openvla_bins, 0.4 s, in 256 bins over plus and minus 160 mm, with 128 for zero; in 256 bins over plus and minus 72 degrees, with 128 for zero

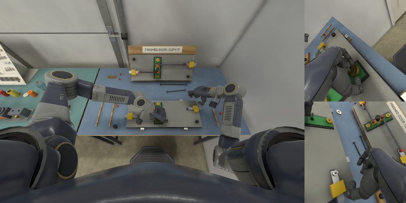R 277 -7 676, 0 50 87, -70 -62 36, 27, tips 16 18 107, 16 76 107, 7 44 74, -10 40 66, -21 39 59. L 40 126 675, 0 49 87, -97 -21 12, 18, tips 17 -24 106, 17 -70 108, 6 -43 74, -10 -40 66, -21 -39 59. Base. Head 0 60. Camera 692, 0 -50 -87

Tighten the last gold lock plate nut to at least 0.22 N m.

128 128 128 128 128 128 72 128 128 128 128 128 128 128 128 128 128 128 128 128 128 128 128 129 127 128 108 95 48 128 128 128 128 128 128 128 128 128 128 128 128 128 128 128 128 128 128 128 128
